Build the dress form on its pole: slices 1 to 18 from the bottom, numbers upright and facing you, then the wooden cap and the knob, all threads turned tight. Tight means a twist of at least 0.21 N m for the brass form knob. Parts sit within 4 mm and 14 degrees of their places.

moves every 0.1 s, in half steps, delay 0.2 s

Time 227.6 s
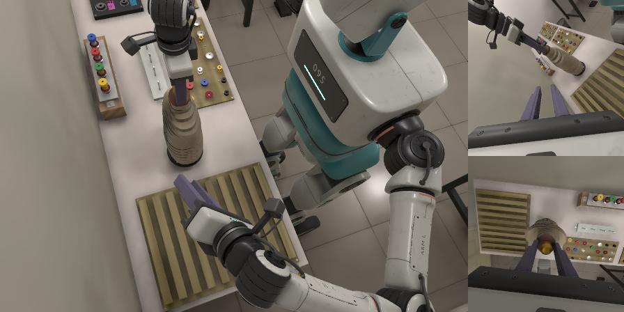C566 R480683369500600500462500592042e493614443 L488664305454555570571570492025e585660245

R500500500500390500500
R500502500500390500500e488520502
R500500500500390500500
R500500500500388500500
R500500500500388498500
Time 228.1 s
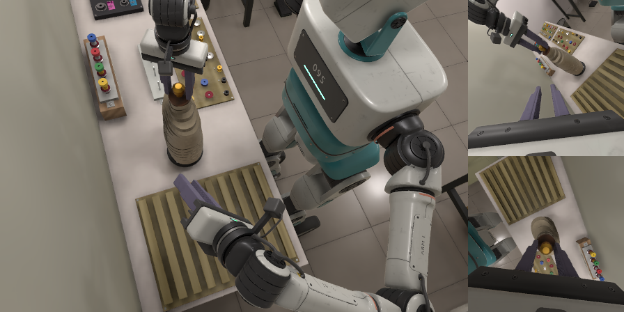C566 R480683369499600500401499514042e490621443 L488664305454555570571570492025e585660245

R500500500500390500500e492516497
R500500500500390500500
R500500500500390500500
R498500500500390500500
R500500500500392500500e495512497
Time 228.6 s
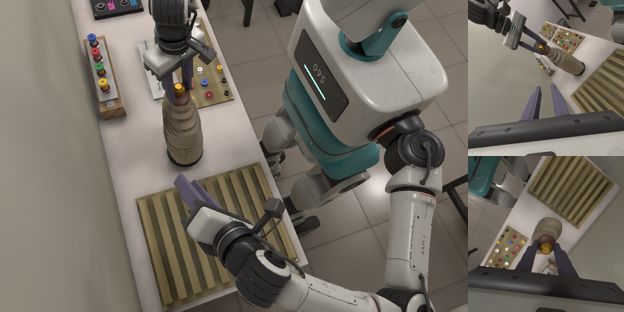C566 R480683369500600500438500422042e487626443 L488664305454555570571570492025e585660245

R500500500502396500500
R500500500500404502500
R500502500500424500500
R500500500500444500479
R500500500500468500500
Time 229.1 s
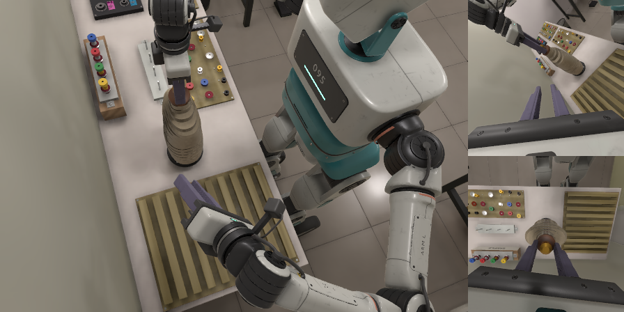C566 R480683369500600499527500404042e485631443 L488664305454555570571570492025e585660245

hold
R500500500
hold
hold
R500500500500504500500
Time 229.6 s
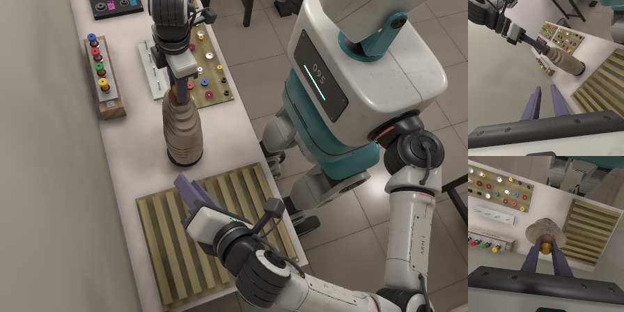C566 R480683369500600500546500411029e484633442 L488664305454555570571570492025e585660245

R500500500500522500500
R500500500500544500490
R500500500500568500500e506482501
R500500500500588500500
R500500500500602500500
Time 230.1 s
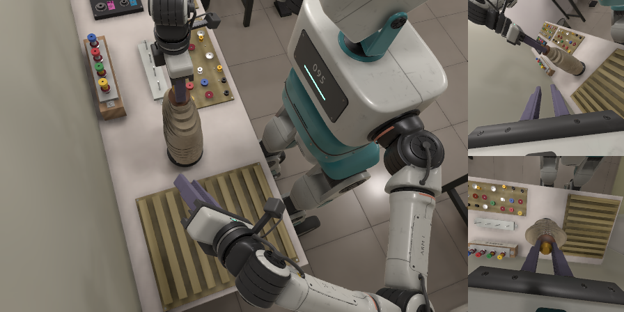C566 R480683369500600500524500403029e484632442 L488664305454555570571570492025e585660245

R500500500500608500500
R500500500500610500500e510478501
R500500500500612500500
R500500498500612500500
R500500498500612500500
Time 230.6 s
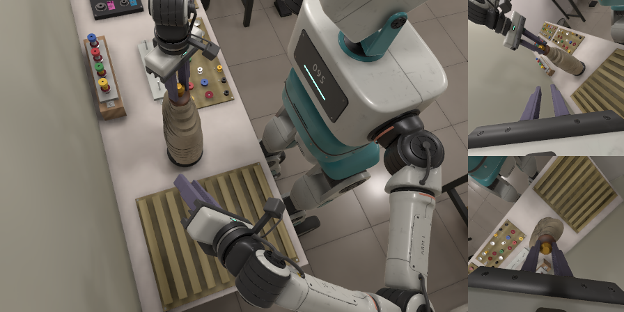C566 R480683369500600500433500426029e486627443 L488664305454555570571570492025e585660245

R500500498500612500500e512476500
R500500498500612500500
R500500498500610500500
R500500498500610500500e512476500
R500500498500612500500
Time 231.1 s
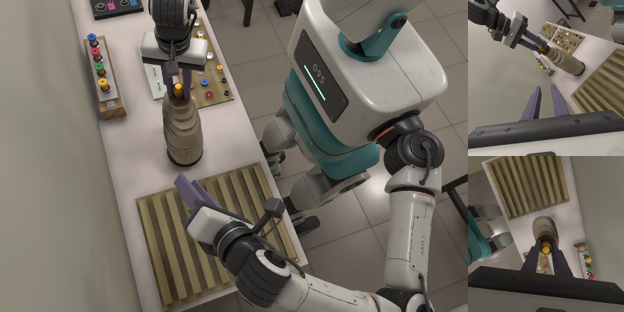C566 R480683369500600500402500521029e489621443 L488664305454555570571570492025e585660245

R500500498500612500500
R500500498500610500500
R500500498500606500500e518474498
R500500498500596500500
R500500498500586500500
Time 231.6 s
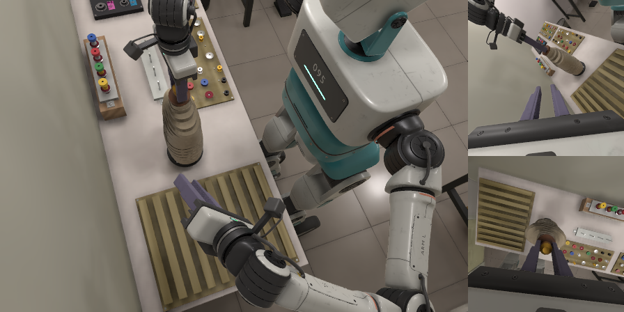C566 R480683369500600500467500594029e492616443 L488664305454555570571570492025e585660245

R500500498500574500500
R500500498500562500500
R500500498500550500500
R500500500500540500500
R500500500500536500500e510486499
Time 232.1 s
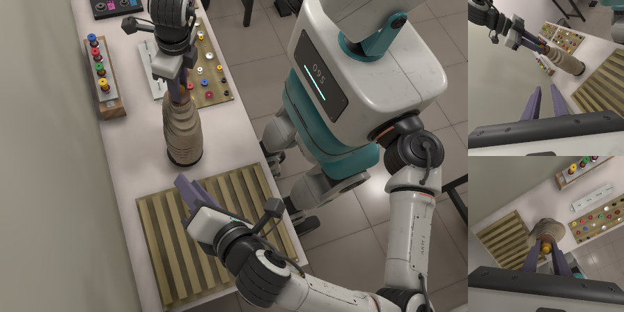C566 R480683369500600500535500593029e496611442 L488664305454555570571570492025e585660245

R500500500500534500500
R500500500500532500500
R500500500500532500500
R500500500500534500500
R500500500500532500500
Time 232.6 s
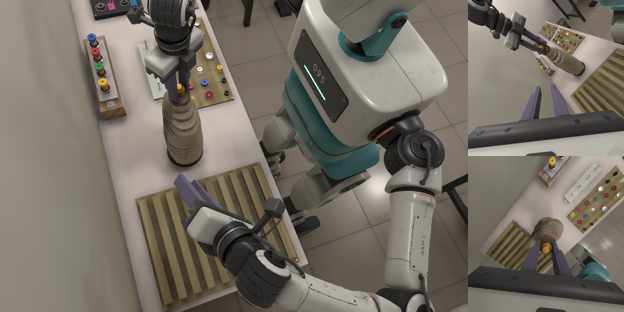C566 R480683369500600500562500579029e498608441 L488664305454555570571570492025e585660245

R500500500500532500500
R500500500500534500500
R498500500500534500500
R500500500500532500500
R500500500500520500500
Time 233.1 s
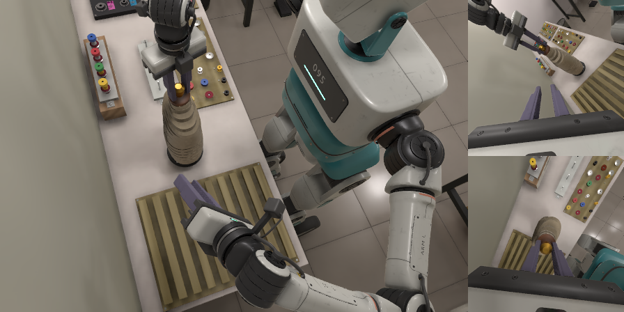C566 R480683369500600500581500559029e499606441 L488664305454555570571570492025e585660245

hold
hold
R500500500500512500500
R500500500500522500500
R500500500500526500500
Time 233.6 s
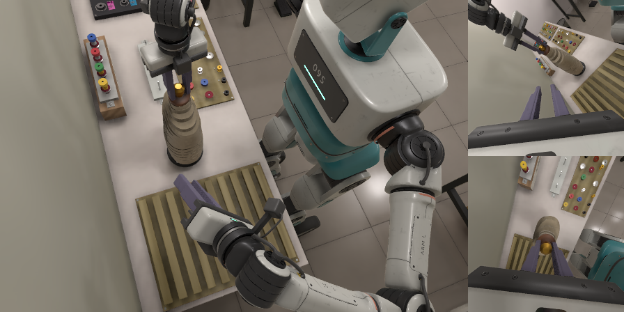C566 R480683369500600500587500549029e500605441 L488664305454555570571570492025e585660245

R500500500500524500500
R500500500500516500500
hold
R500500500500506500500
hold
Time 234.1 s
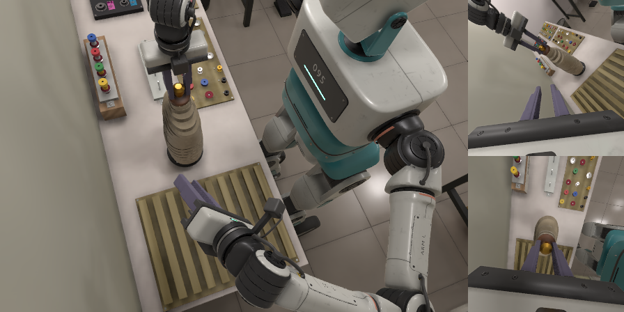C566 R480683369500600500594500535029e501604440 L488664305454555570571570492025e585660245

R500500500500504500526
hold
hold
hold
hold
hold
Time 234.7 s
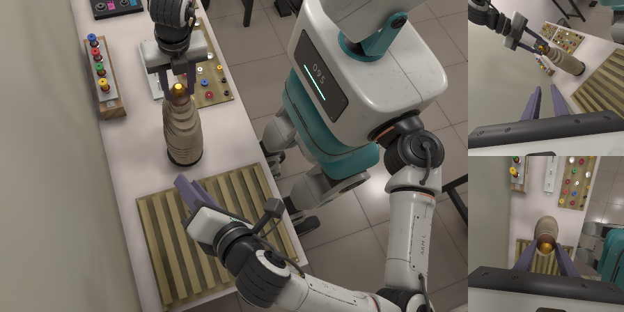C566 R480683369500600500594500533055e501604440 L488664305454555570571570492025e585660245

R500498500
R500482500
R500460502
R496438513
R491424525
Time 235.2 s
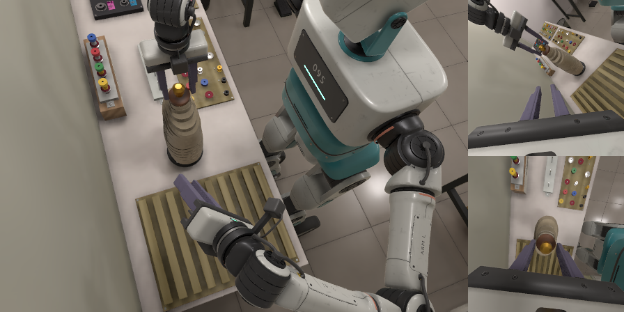C566 R480682369500600500595500533055e502603440 L488664305454555570571570492025e585660245

R483438551e519490536
R475460570
R477478566e501514550
R484488547e491522538
R491496523e493516519
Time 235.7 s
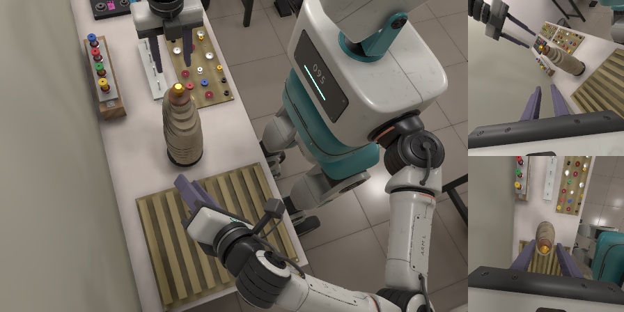C566 R476666379500600499595500533055e506601449 L488664305454555570571570492025e585660245

Re497506505
R500500500
hold
hold
hold
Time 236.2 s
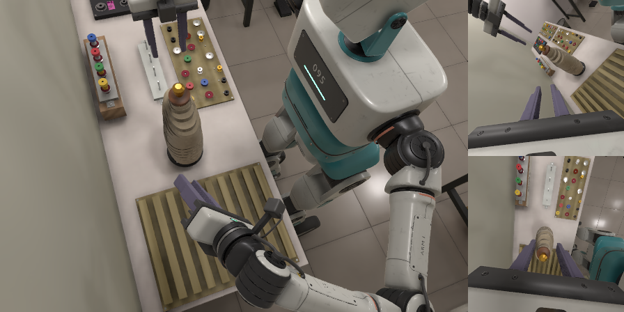C566 R474665385500600500595500533055e505604454 L488664305454555570571570492025e585660245

hold
hold
hold
hold
hold
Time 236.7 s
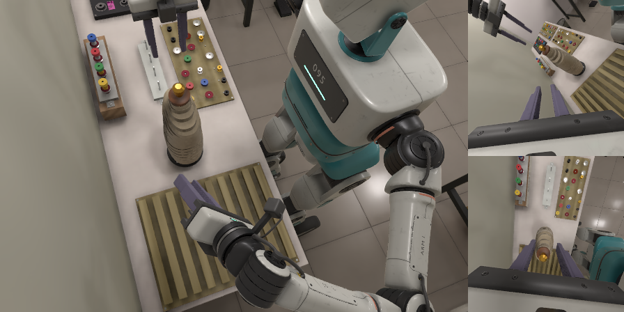C566 R474665385500600500595500533055e505604454 L488664305454555570571570492025e585660245

done
